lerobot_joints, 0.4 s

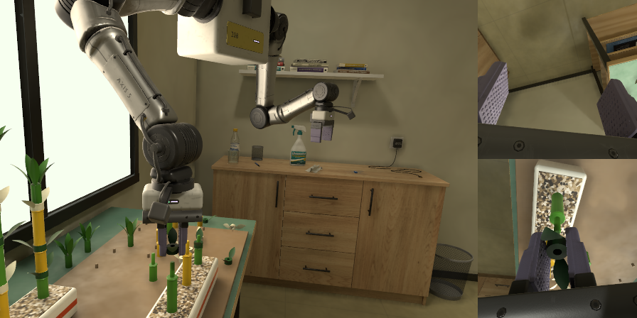R joints 41 69 -90 77 82 -42 53, 360 -563 190, 0 0 -100, -67 -75 0, 20. L joints -16 14 -3 133 14 -115 13, 273 264 309, 0 0 -100, 0 -100 0, 94. Torso joints 652. Base. Camera 758 -923 441, -58 79 -18, 80 60 4
{"right_j1.pos": 41.3, "right_j2.pos": 69.4, "right_j3.pos": -90.2, "right_j4.pos": 76.7, "right_j5.pos": 82.1, "right_j6.pos": -41.8, "right_j7.pos": 52.6, "right_grip.pos": 21, "left_j1.pos": -15.7, "left_j2.pos": 14.3, "left_j3.pos": -2.9, "left_j4.pos": 132.5, "left_j5.pos": 14.2, "left_j6.pos": -115.0, "left_j7.pos": 12.9, "left_grip.pos": 100, "t1.pos": 652.2, "forward.pos": 0.0, "left.pos": 0.0, "turn_left.pos": 0.0}

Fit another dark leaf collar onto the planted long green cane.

{"right_j1.pos": 39.7, "right_j2.pos": 66.6, "right_j3.pos": -90.2, "right_j4.pos": 72.6, "right_j5.pos": 82.4, "right_j6.pos": -40.1, "right_j7.pos": 51.5, "right_grip.pos": 0, "left_j1.pos": -15.7, "left_j2.pos": 14.3, "left_j3.pos": -2.9, "left_j4.pos": 132.5, "left_j5.pos": 14.2, "left_j6.pos": -115.0, "left_j7.pos": 12.9, "left_grip.pos": 100, "t1.pos": 652.2, "forward.pos": 0.0, "left.pos": 0.0, "turn_left.pos": 0.0}
